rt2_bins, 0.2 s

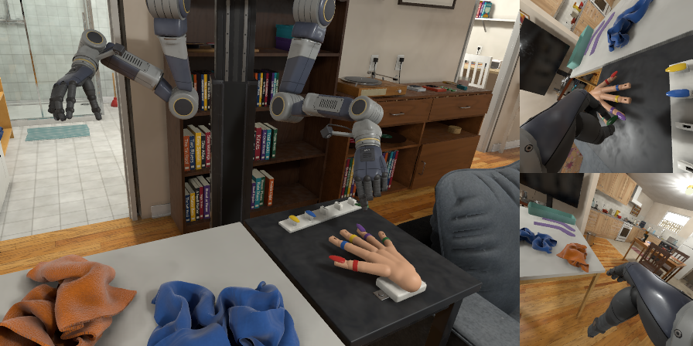R 226 -433 232, 36 15 -92, 87 -42 27, 96, tips 15 -12 123, 21 106 124, 4 106 125, -13 107 122, -28 104 102. L 496 258 89, 16 19 -97, -89 45 -6, 1, tips 15 -36 124, 16 -59 126, 7 -44 68, -10 -41 61, -21 -40 55. Base. Camera 1216 -168 510, -89 19 -41, 18 98 6

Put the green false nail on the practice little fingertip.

0 128 128 128 128 128 128 0 128 128 128 128 128 128 128 128 128 128 128 128 128 128 128 136 134 128 128 129 77 255 128 128 128 128 128 128 128 128 128 128 128 128 128 128 128 128 128 128
